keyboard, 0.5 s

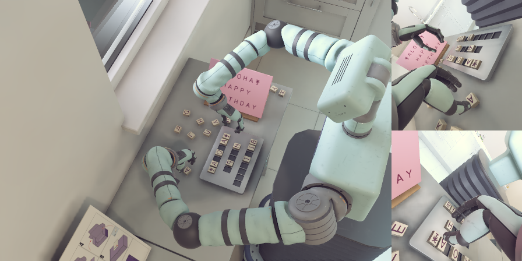R 51 1316 750, -6 99 -9, 88 1 -48, 32, tips 12 17 105, 18 62 106, 3 62 106. L -110 1347 613, 0 100 0, -70 0 -71, 32, tips 13 -17 104, 17 -62 106, 3 -61 105. Base. Camera 1403, -5 87 49, 100 6 0

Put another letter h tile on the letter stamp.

R> d72 r75 w79 i2 e22 l1 L> d1 w1
